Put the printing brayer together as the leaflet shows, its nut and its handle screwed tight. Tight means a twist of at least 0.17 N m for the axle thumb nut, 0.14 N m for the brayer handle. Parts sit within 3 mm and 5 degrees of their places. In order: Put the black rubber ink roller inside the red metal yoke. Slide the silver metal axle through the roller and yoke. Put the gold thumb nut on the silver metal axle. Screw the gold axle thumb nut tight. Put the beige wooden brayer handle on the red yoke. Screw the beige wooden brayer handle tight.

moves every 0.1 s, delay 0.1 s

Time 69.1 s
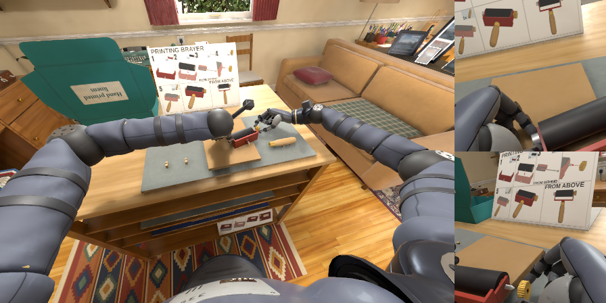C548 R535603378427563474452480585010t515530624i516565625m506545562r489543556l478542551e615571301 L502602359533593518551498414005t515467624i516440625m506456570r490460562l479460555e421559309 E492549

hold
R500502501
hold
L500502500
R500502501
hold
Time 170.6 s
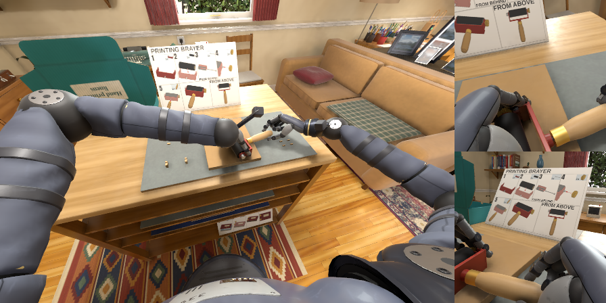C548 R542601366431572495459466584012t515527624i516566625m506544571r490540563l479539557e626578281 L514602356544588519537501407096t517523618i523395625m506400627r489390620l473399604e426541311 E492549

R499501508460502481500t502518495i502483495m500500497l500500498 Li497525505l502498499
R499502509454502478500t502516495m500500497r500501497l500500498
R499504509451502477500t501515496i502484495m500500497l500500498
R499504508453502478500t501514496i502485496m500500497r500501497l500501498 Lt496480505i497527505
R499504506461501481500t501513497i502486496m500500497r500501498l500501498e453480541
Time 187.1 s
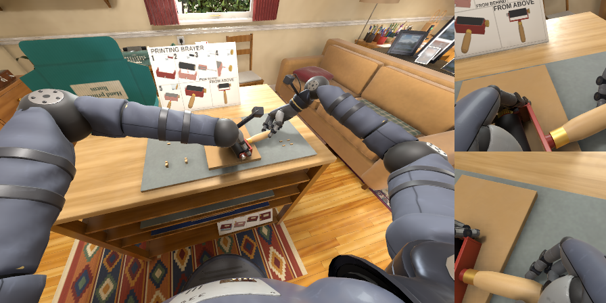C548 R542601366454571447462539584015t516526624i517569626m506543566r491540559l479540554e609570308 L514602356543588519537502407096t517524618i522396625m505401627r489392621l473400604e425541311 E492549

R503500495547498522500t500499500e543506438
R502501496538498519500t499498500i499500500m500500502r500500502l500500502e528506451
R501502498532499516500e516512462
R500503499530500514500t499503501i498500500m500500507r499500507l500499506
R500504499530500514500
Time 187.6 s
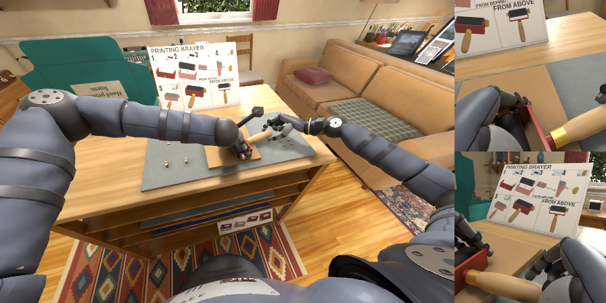C548 R542600365428570500459458581017t516524624i516570626m506543568r491540561l478540555e626577282 L514602356544588519537501407096t517524618i522396625m505401627r489392621l473400604e425541311 E492549

R501505500527499513500t499504500
R503504503510501505500t500506498i500491498r500501500l501501500e491529482
R501501504491501497500t501514496i502483496m500500497r500500497l501501498e509484500
R498499505480501491500t502521493i503476493l501500497e519453514
R498499505474501488500t502522493i503479493m500500497r500500497l501500497 Lt495479505r501510503l502502501
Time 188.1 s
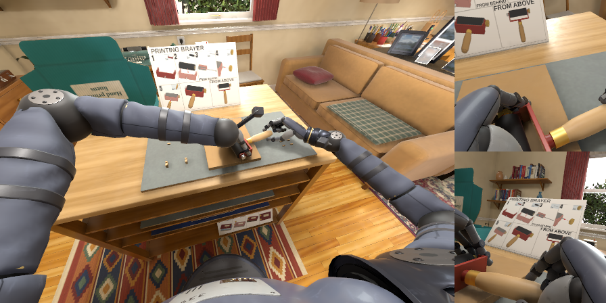C548 R542601365423563511463442573011t515528624i515566625m506543572r490540564l479539558e623590274 L514602356544588519537501407096t517524618i522396625m505401627r489392621l473400604e425541311 E492549

R499500505472501488500m500500497r500500497
R500501506470502486500t503518495i503483495m500500497r500500497l501500498
R499501507463502482500t502516495i502485495m500500497r500500497l500500498
R498502508456503479500t502514496i503486496m500500497l500500498
R498503509451503477500t501513496i502487496m500500497r500501497l500500498
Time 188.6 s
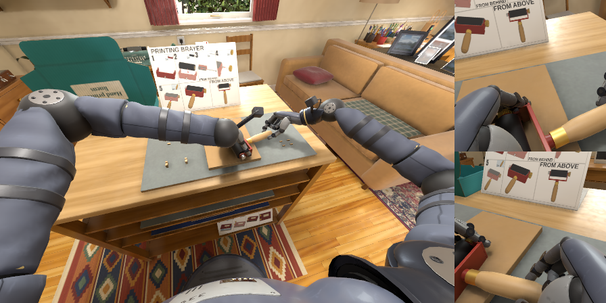C548 R541601366443576469458505590011t515529624i515566625m507543567r490540560l479539555e622573291 L514602356543588519537502407096t517524618i522396625m505401627r489391621l472400605e425541311 E492549

R498504508451502477500t501512497i502487497m500500497l500501498
R498505506457501480500m500501498r500501498l500501498e453480544
R500504505468501485500t500509498i501490498e462482531
R501502503490500495500t500503499i500496499m500500501r500500501l500499500
R501501500512499505500t500499500i500500499l500499501
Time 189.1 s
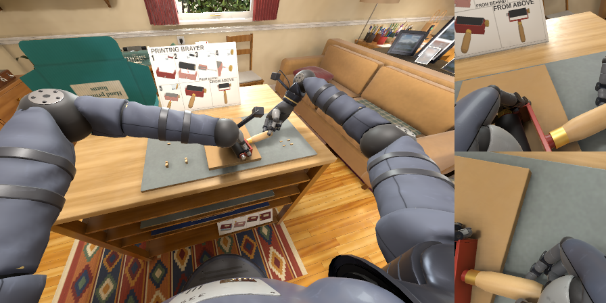C548 R541601366463550422475576560012t515529624i515567626m507544564r490541557l479540552e597565317 L514602356544588519537501407096t517524618i522396625m505401627r489391621l472400605e426541311 E492549

R503500498531498514500t500498500i500502500
R504499497544498520500t500496500i501503500
R503499496550498523500e561511434
R502499495549498523500t500497500i500501500m500500501r500500501l501500501e550507435
R502500497532499515500m500500505r500500503l501499502
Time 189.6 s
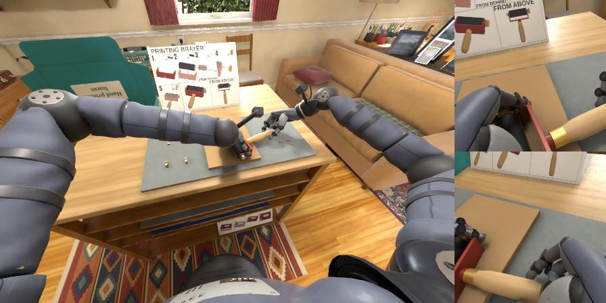C548 R542601366445576466458511590017t516525624i516571625m507544565r490541559l478539553e617571298 L514602356543588519537502407096t517524618i522396625m505401627r489391621l472400605e425541311 E492549

R501501501513500506500m500500506r500500504l501499503
R499501503m500500506l500501504 Lt494479505r501512503
Rt500499500m500500502r499500503l500500503
R501502502m500500502r500500502l500500503
Rm500500502r500500502l500500502
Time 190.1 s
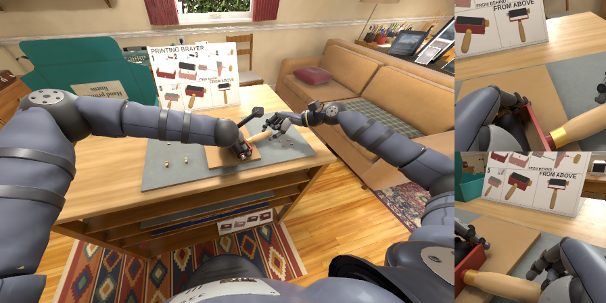C548 R542600366438576481458489590018t515524624i515571625m507543572r490540564l479539558e624572288 L514602356544588519537501407096t517524618i522396625m505401627r489392621l472400605e426541311 E492549

R500502501505500503500r500500502
R500503500516499508500
R500503498525498512500
R501504498528498513500t500502500i500497500
R500505499528498514500t500504500i500495500
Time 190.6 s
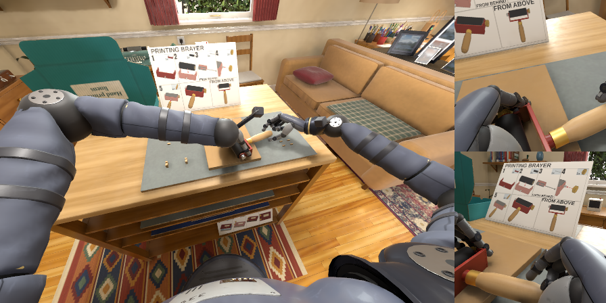C548 R542600365429570499459460582019t515523624i515571625m507543574r490540566l479539559e626575282 L514602356543588519537501407096t517524618i522396625m505401627r489392621l472400605e426541311 E492549

R500505501528499514500t500504500i500495500
R502504502514500507500t500504500i500496500e490534481
R501502503494501497500t500506499i501493498
R497500505481501491500t501516495i503482494m500500497r500500497l500500498
R497500505474501489500t502522493i504478492l501500497e513455518
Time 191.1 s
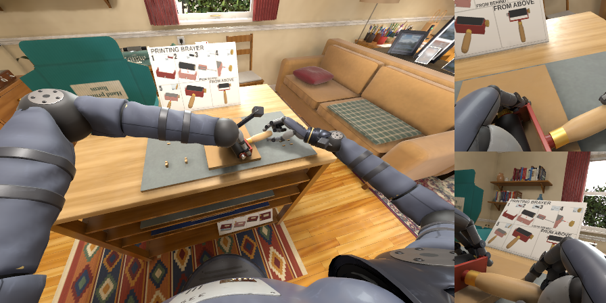C548 R542600365423563512463441572012t515527624i516565625m507543573r490540566l479539559e624589275 L514601356543588519537501407096t517524618i522396625m505401627r489392621l472400605e425541311 E492549

R499501505472501487500t502520494i502481494m500500497r500500497e505466519
R499501506469501486500t503520494m500500497r500500497l501501497
R498502507463502483500m500500497
R498503508456503479500t502516495i503483494m500500497r500500497l500500498
R498503509452503476500t502514496i503484495m500500497r500500497l500500498
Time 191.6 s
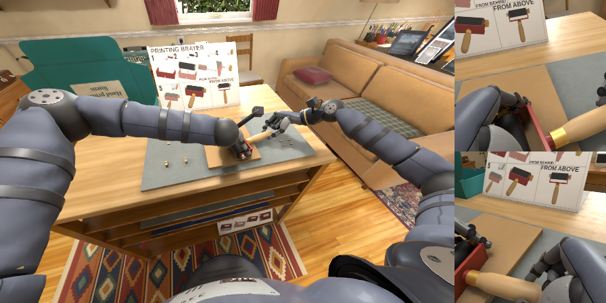C548 R541600366442576470457503590010t515529624i515565625m507543568r490540561l479540555e622574290 L514601356543588519537501407096t517524618i522396625m505401627r489392621l472400605e425541311 E492549

R498504508451502476500t502511497i503486496m500500497l500500498e452480556
R499505506457501479500i502487496m500500497r500501497l500501498e452478547
R500504504467500484500t501509498i500489497r500501499e460483532
R501503501487500493500t500503499i500496499m500500501l501500500
R502502499509499504500t500498500i500501500r500499501l500499501
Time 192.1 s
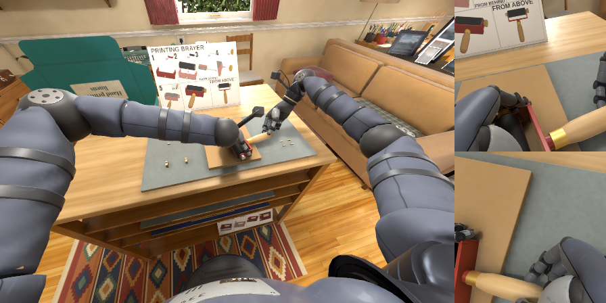C548 R541600366464551422475575561009t516530624i516565625m507543564r490541557l478541552e597565317 L515601355544588518536501407096t515524617i523396625m506401627r489391621l473400605e426540310 E492549

R504501497529498514500t500496500i501503500r500499501 Lt496479506r499511503l503501501
R504501496543498520500t499495500i500503500
R503499495549498523500
R503499494551497524500e553509432 Lt497479506l502499500
R502500495543498521500e538504443 L500508501499499500500
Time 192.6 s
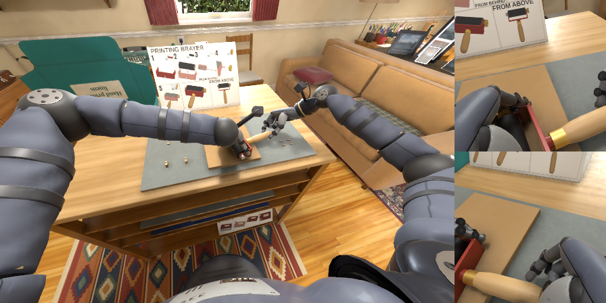C548 R541600366446576464458513590017t515525624i516569625m507543566r490540559l478540553e616571300 L514601356544588518537501407096t515525617i523397625m506401627r489392621l473401605e425541311 E492549

R502501497531499516500 Ll503501500
R501502500518500509500t500499501i500501500m500500504r500500503l501500502 Ll502497498
Rm500500505l501499502
Rr500500503l500500502
Rl500500502
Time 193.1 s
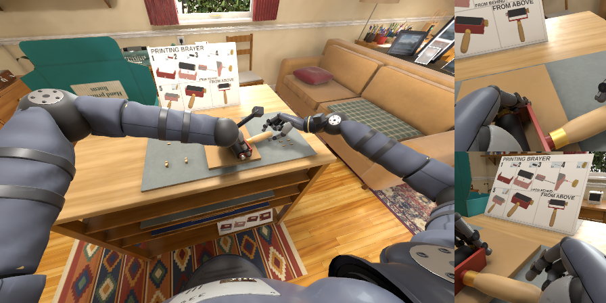C548 R542600366432573493458470586018t515523624i516570625m507543570r491540561l479539555e626575283 L514602356543588518537501407096t515525617i522397625m505401627r489392621l472398603e425541311 E492549

Rr500500501
R500503501500501500500
R500505499501502499500t500503500i499499500m499500504r500500504l500500503
R499505500500502499500t500506500i500491500
R499503501498501499500i500491500
Rt500505500i499500500
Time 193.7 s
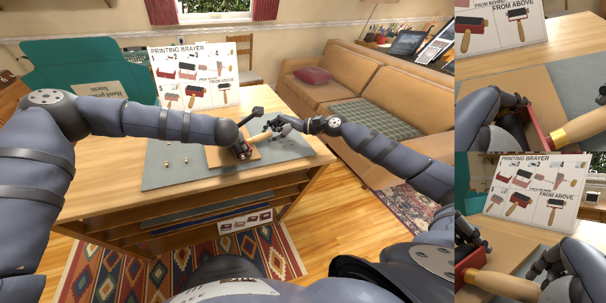C548 R542601365433574495460470587015t515526625i515568625m506543574r491540565l478539559e627574282 L514602356544588518537501407096t515525617i522397625m505401627r489392621l473398603e426541311 E492549

R500502502499500499500t501509497i501491497m500500499
R499502503492500497500t502522493i503478492m500500497r500500497l501500498
R499502505484500493500t504531487i506467486 Lt498479506r500510503
R499502505480500491500t504532487i506467486m500500497r500500497l501500497
R499502505479501490500t505533486m500500497r500500497
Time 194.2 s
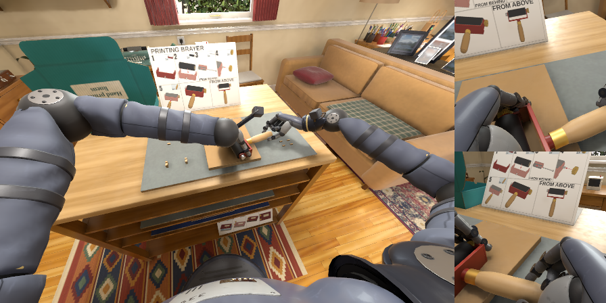C548 R541601365437576485459483590011t514529624i515565625m506544572r491540564l479539558e625573286 L514602356544588518537501407096t515525617i522397625m505401627r489392621l473398603e425541311 E492549

R499502505479501490500m500500497l501500498
R500502505479500490500m500500497r500500497l500500498
R500502503485500493500t506532487i506470487m500500497r500500497l500500498 L499508502
hold
Rt506530488i505472489m500500497r499501497l500501498
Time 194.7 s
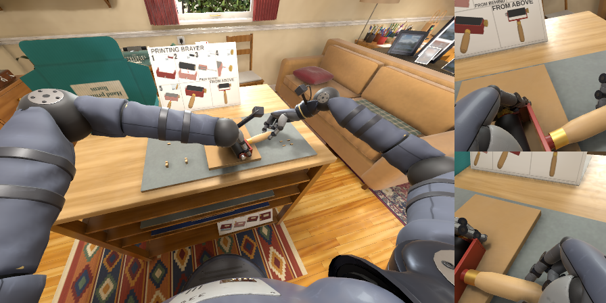C548 R541601365449575459461522589011t513529624i515565625m506544568r491540560l479539554e618571298 L514602355544588518536501407096t516525617i522397625m505401627r489392621l473397603e426541311 E492549

Rm500500497l500501498
R501502502t506529489i505473490
R501502501504499501500i503473489m500501498r500501499l500501499
R501502500509499504500t505525491i503476491
R500502500507499504500t501511497i499489497m500501500
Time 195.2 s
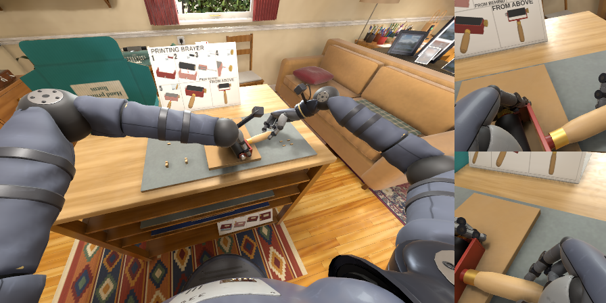C548 R542601365449576461461520590011t515529625i519565625m506544564r490541557l478541552e618571297 L514602356544588518536501407096t516525617i522397625m505401627r488392621l473397603e426541311 E492549

Rt496499500i494500500m500499501r500499500l500499501 Li498523504m498501500l501500500
Rt498497500i499501500
Rt499496500i499502499
Rt499496500i499503499
Rt500494500i498505500m500500504r500500502l501500502
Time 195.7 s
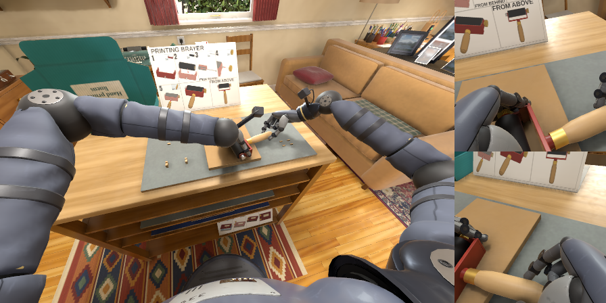C548 R542601365447577465460513590015t515526624i518568626m506544564r490540557l478540553e620572295 L514602356544588518536501407096t516525617i523396625m505402627r488392621l472398603e425541311 E492549

Rt500496500i498505500m500500506r500501505l501498503
R500502502501500500500t500498500i498501500m500500506r500500504l501499505
R501502501509500504500m500500506
R501502500519499509500t501501500i500498500r500500502l500500503
R502502498525499512500r500500502 Li497524504m499500500l501501500
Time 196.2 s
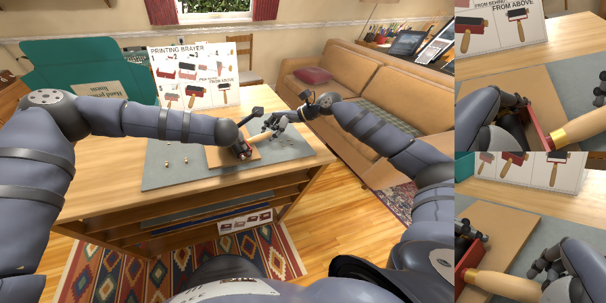C548 R542601365445578469459507591022t514521625i515573625m506543571r490540562l479539557e621572293 L514602356544588518536501407096t516525617i523396625m505402627r488392621l472398603e426541311 E492549

R502502498526499512500i500499500r500500502l500500502e519499467
R501503500517500508500m500500501r500500502
Rr500500502
Rr500500502
R500502503500500500500
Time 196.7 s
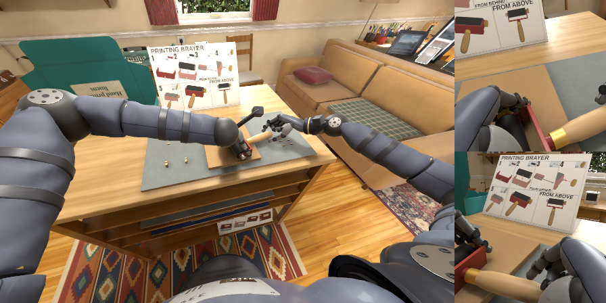C548 R542601365433574495460470586020t515522624i515572625m506543574r490540565l478539560e627574282 L514601356543588518536501407096t516525617i522396625m505402627r488392621l472398603e425541311 E492549

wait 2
Lt497479505r501509502
R499503503t500503500i500498500
R499503503499500499500t500511500i500489500
Rt500506499i500494499 Lm499501500r501508502
R500502502499500499500t500501500i500498500
